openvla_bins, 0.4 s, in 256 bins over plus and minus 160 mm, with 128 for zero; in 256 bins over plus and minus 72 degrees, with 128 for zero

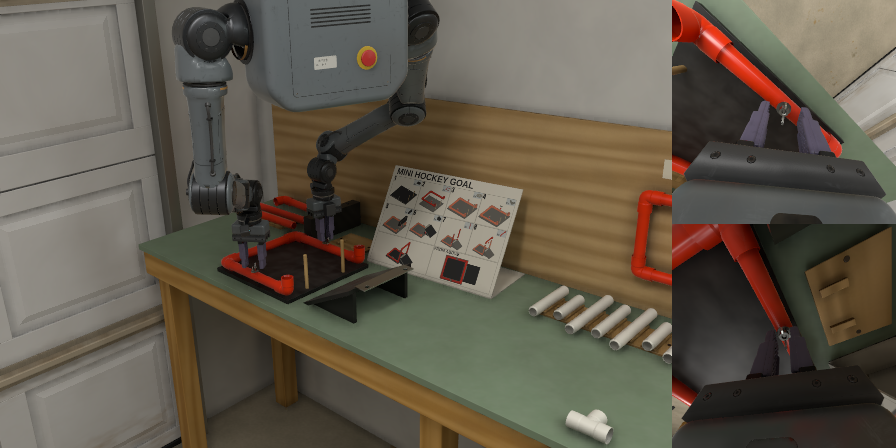R -33 35 2174, 4 93 36, 86 -22 45, 19. L -231 109 1998, 5 93 35, -97 -4 22, 41. Base. Camera 873, -4 -93 -36

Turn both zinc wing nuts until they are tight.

128 128 128 128 136 131 2 128 128 128 129 136 131 2 128 128 128
